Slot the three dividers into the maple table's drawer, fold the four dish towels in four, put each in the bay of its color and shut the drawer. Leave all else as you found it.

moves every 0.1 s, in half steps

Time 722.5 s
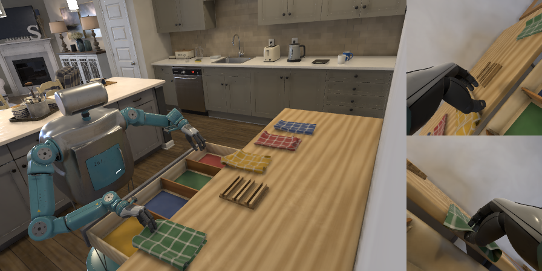C525 R431687442559570459557429459010t515530624i521558625m504553626e319681448 L479657543532592477438538568036t515478624i521428625m504428625e435655634

Rt500504500i500495500m500494500e499498496
R496498503t500506500i500494500
Rt500507500i500494500
R498498500t500508499i500493498
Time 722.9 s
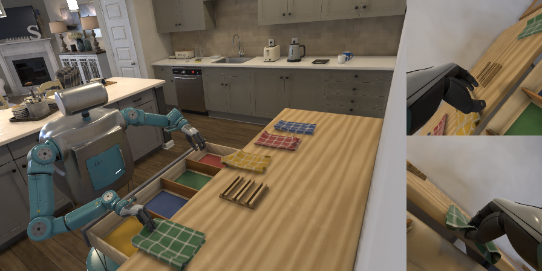C525 R430687442559570459557428459004t515532625i521553626m504550627e319681447 L479657543532592477438538568036t515478624i521428625m504428625e436655634

Rt500506499i500496499m501496498
Rt501513496i499492497m501494497
Rt502520493i498487495m501491495
Rt502525491i498484493m501490494
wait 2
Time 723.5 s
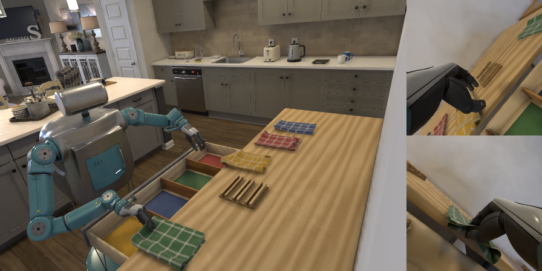C525 R430686442559570459557428459002t514533625i519550626m505550627e319681447 L479657543532592478438538568036t515478624i521428625m504428625e436655634

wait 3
R500498500
R500492500
R502482500
R502476500500500502500
